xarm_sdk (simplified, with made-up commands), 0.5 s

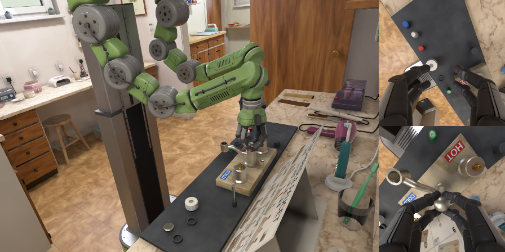R 524 -2 122, 0 0 -100, 69 73 0, 2, tips 20 -9 145, 18 8 146, -18 8 146, -18 -8 145. L 437 220 141, 0 0 -100, 86 -51 0, 46, tips 19 31 147, 18 -31 147, -18 -31 147, -18 31 147. Base. Camera 816 -739 593, -54 72 -43, 82 56 -10
right.set_servo_cartesian([523.8, -1.8, 122.3, -180.0, -0.1, 136.7])
right.set_gripper_position(10)
right.move_thumb(19.5, -9.1, 145.0)
right.move_index(18.4, 8.5, 145.5)
right.move_middle(-18.4, 7.6, 145.6)
right.move_ring(-18.4, -7.8, 145.5)
left.set_servo_cartesian([437.4, 220.2, 141.1, -180.0, -0.2, 59.3])
left.set_gripper_position(307)
left.move_thumb(18.9, 30.5, 146.7)
left.move_index(18.4, -31.0, 146.7)
left.move_middle(-18.4, -31.4, 146.8)
left.move_ring(-18.4, 31.2, 146.9)
base.move(0.0, 0.0, 0.0)

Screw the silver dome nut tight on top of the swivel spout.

right.set_servo_cartesian([523.6, -2.4, 125.3, -180.0, 0.0, 79.1])
right.set_gripper_position(0)
right.move_thumb(18.7, -1.7, 141.5)
right.move_index(18.4, -5.8, 138.7)
right.move_middle(-18.4, -6.3, 138.8)
right.move_ring(-18.4, 5.4, 139.2)
left.set_servo_cartesian([436.9, 220.0, 141.2, -180.0, -0.2, 59.3])
left.set_gripper_position(311)
left.move_thumb(18.9, 31.3, 146.3)
left.move_index(18.4, -31.8, 146.2)
left.move_middle(-18.4, -32.2, 146.3)
left.move_ring(-18.4, 31.3, 147.0)
base.move(0.1, -0.1, 0.0)
